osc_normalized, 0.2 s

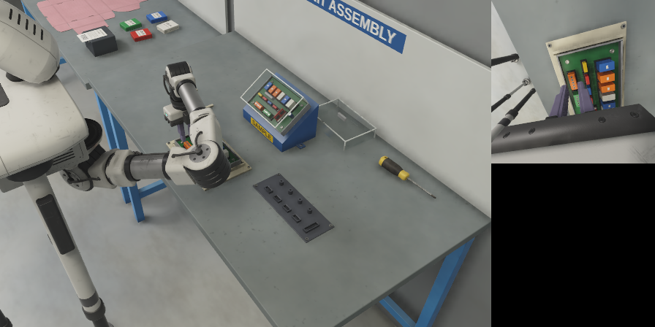R 571 73 81, 1 0 -100, 100 -1 1, 19. Base. Camera 83 -1014 1044, 40 62 -68, 83 -55 -1

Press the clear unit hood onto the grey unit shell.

[0.003, -0.001, 0.020, 0.000, 0.000, 0.000, 0.66, 0.000, 0.000, 0.000]
